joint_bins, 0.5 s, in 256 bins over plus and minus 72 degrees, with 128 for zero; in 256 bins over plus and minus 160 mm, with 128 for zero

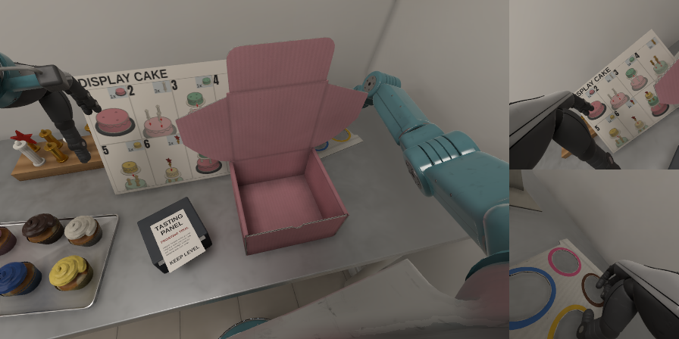R joints 49 36 -13 44 53 -54 -30, 611 -487 866, 2 1 -100, 99 10 2, 28, tips 16 17 107, 16 76 107, 6 44 75. L joints 94 42 -74 117 61 -87 69, 498 131 1131, 2 -6 -100, -100 8 -3, 96, tips 15 12 123, 21 -106 124, 4 -106 125. Torso joints 349. Base. Head -21 52. Camera 125 -26 1398, 57 -22 -79, -36 -93 0

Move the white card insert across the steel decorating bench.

129 128 128 126 128 129 126 74 128 128 128 128 128 128 128 128 128 128 128 128 128 128 128 128 255 128 128 128 128 128 128 128 128 128 128 128 128 128 128 128
